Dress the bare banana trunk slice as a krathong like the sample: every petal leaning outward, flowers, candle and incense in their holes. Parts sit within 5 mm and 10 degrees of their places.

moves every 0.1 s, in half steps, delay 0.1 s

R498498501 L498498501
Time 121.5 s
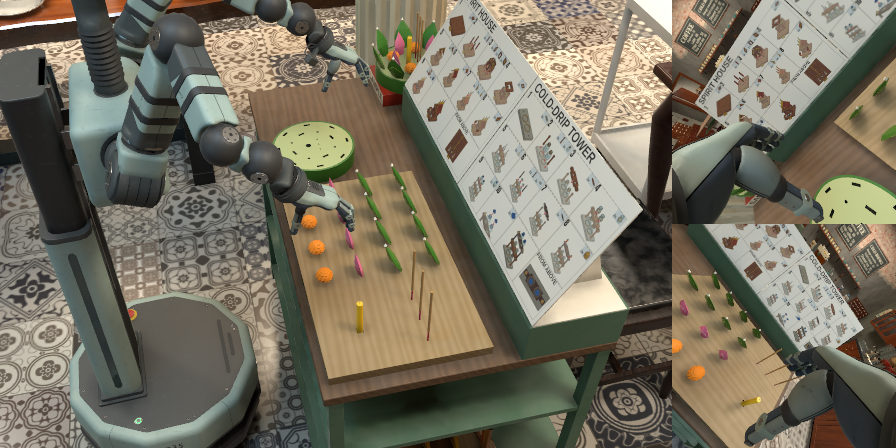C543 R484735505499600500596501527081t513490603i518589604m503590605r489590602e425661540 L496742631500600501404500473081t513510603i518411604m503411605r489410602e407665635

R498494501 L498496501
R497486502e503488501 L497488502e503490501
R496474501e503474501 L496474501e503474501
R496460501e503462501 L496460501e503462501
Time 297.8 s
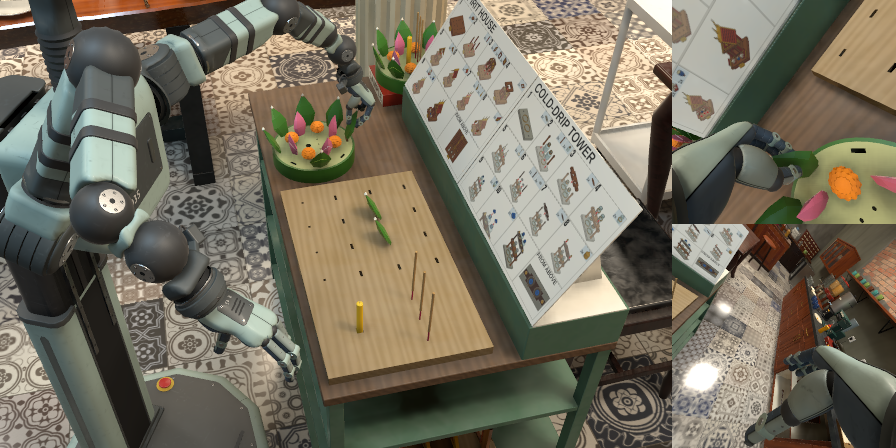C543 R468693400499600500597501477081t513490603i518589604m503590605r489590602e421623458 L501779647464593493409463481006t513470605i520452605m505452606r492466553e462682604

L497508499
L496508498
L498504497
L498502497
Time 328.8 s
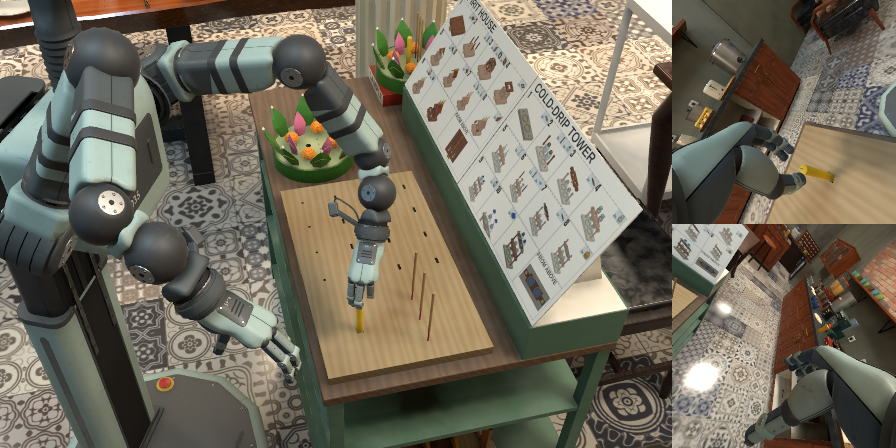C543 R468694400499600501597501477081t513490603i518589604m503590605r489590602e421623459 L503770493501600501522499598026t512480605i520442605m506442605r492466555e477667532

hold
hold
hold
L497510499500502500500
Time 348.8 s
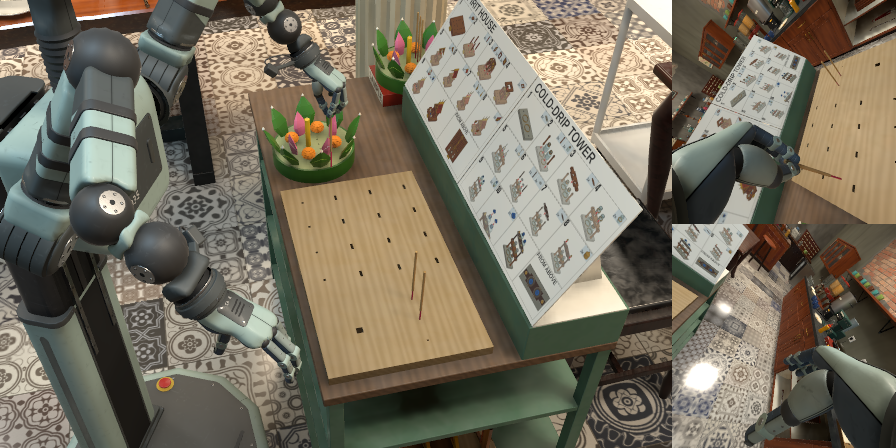C543 R468694400499600501597501477081t513490603i518589604m503590605r489590602e421623459 L487731597501600501405501530000t513467604i520459605m505454605r492466554e446628579

L474486610502472499500e501518533
L476488609500472500500e491516543
L477500608500470500500e497526548
L478516605502470499500e510538549
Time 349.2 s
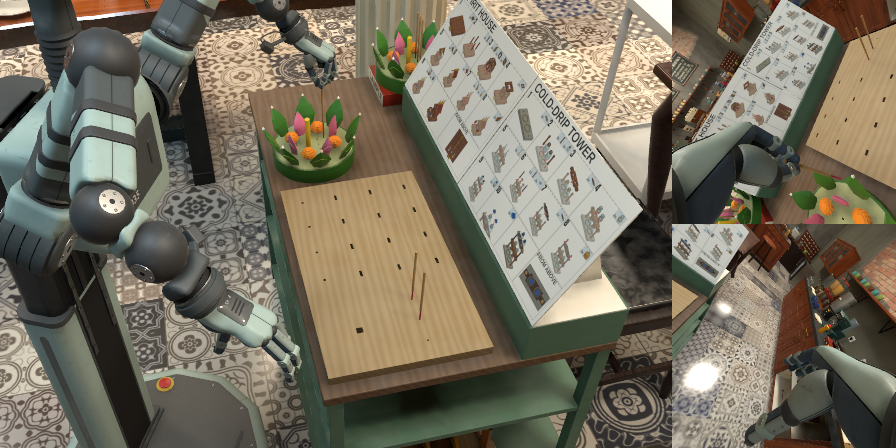C543 R468693400499600500597501477081t513490603i518589604m503590605r489590602e421623459 L481729620501600501401501510000t513467604i520459605m505454605r492466554e445632588

L480544594502470499500
L486568578502472499500
L492580552500476500500
L495580528500482500500
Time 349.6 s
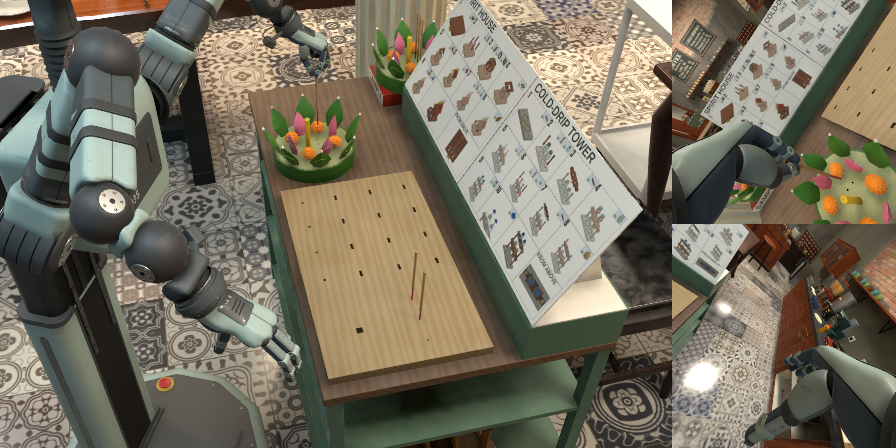C543 R468694400499600500597501477081t513490603i518589604m503590605r489590602e421623459 L478738637502600501400502491000t513467604i520459605m505454605r492466554e446640597

L495562511
L496542501
L498520497
L498506497
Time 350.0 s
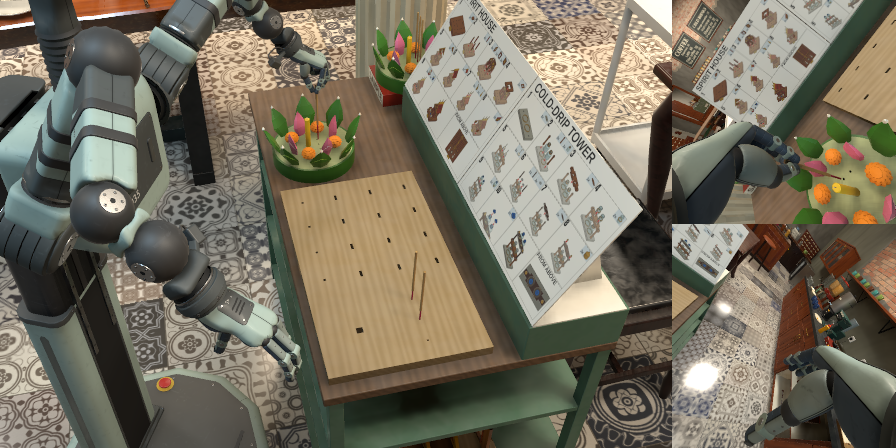C543 R468693400499600500597501477081t513490603i518589604m503590605r489590602e421623458 L478752642501600501401501483000t513467604i520459605m505454605r492466554e447650605

hold
hold
hold
hold
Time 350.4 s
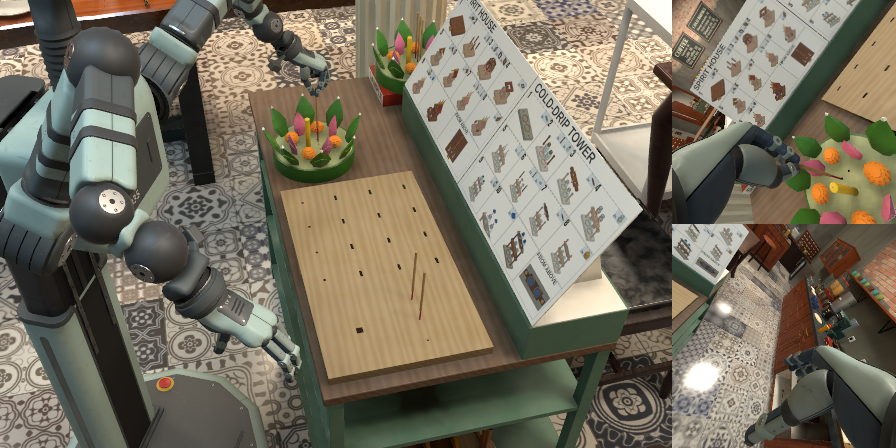C543 R468694400499600500597501477081t513490603i518589604m503590605r489590602e421623458 L478752641501600501401502484000t513467604i520459605m505454605r492466554e447650605

L498496497
hold
hold
L498498497
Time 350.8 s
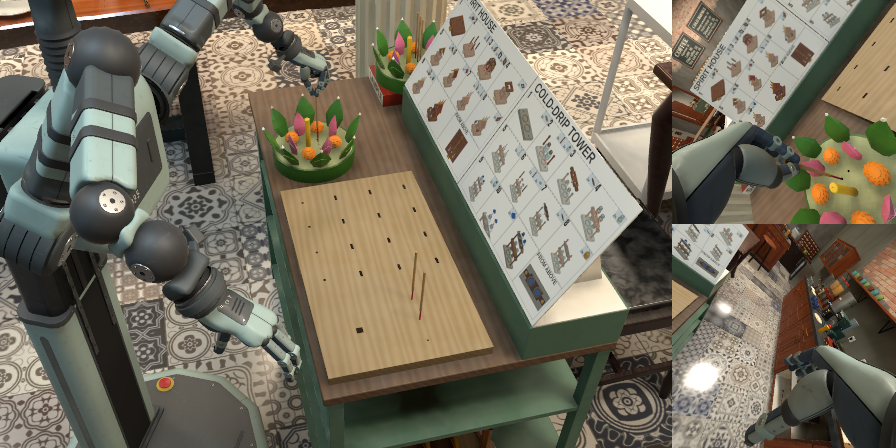C543 R468693400499600500597501477081t513490603i518589604m503590605r489590602e421623458 L478752641501600501401501484000t513467604i520459605m505454605r492466554e447650604

hold
hold
L500502500
L500504500
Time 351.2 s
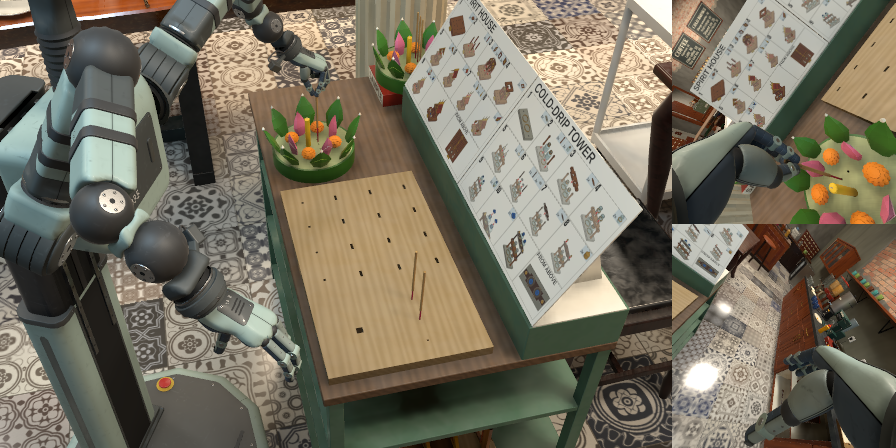C543 R468693400499600500597501477081t513490603i518589604m503590605r489590602e421623458 L478752641501600501401502484000t513467604i520459605m505454605r492466554e447650604

L498506501
L497506499
L497506499
L499504498
